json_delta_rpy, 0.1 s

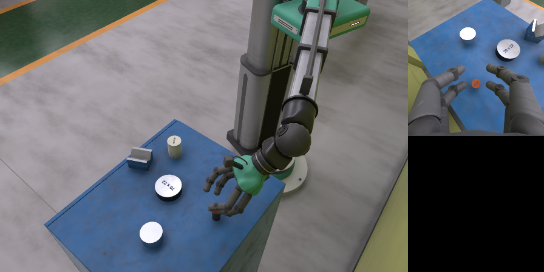R 553 -813 93, -22 -63 -74, -94 33 0, 38, tips 18 -27 147, 18 27 147, -18 27 147, -18 -27 147. Camera 908 -1061 790, -58 35 -73, 51 86 0

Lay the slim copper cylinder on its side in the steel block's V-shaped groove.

{"arm": {"position": {"x": 1.6, "y": 4.1, "z": -7.2}, "rotation": {"roll": 2.5, "pitch": -1.0, "yaw": 0.0}}}
